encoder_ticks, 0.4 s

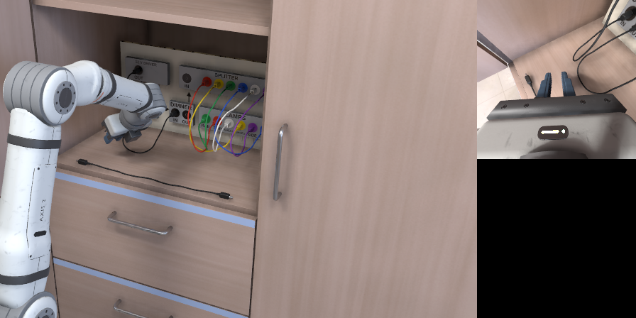R joints 1 13 102 55 55 -94, 612 145 63, 32 67 -67, 90 -43 0, 20. Torso joints 316. Base. Camera -530 -619 655, 85 31 -43, 36 -93 5
2054,2199,3209,2677,2673,973,20,316,0,0,2048

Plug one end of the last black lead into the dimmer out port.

2043,2215,3214,2659,2806,841,20,316,0,0,2048
